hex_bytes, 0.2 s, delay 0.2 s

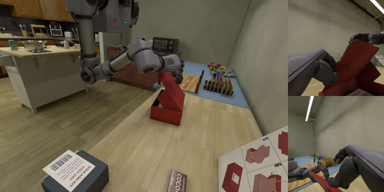R 153 153 678, 27 57 77, 86 -50 7, 51, tips 15 14 124, 23 80 125, 5 80 125, -14 80 121, -35 80 110. L 215 262 775, -4 48 -87, -61 68 41, 0, tips 15 -42 122, 21 -57 125, 5 -56 123, -11 -54 122, -30 -54 109. Base. Camera 1241, 3 44 90, 100 -7 0

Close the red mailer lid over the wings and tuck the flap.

76E72F8AD8A68879388F68018297FF8007EE8008007F3800800800800800800800800800800800800800FFF80080080080380480D800800800800800800800800800800800800
